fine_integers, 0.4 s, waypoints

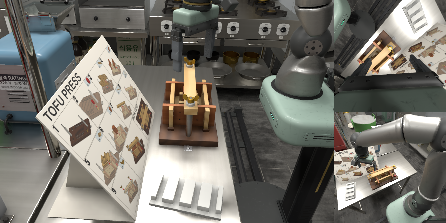R 410 222 258, 0 0 -100, 64 77 0, 110. Camera 443 861 522, 4 -83 -55, -100 -5 1
41030,22211,25838,10715,29516,2,11000

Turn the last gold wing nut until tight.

done
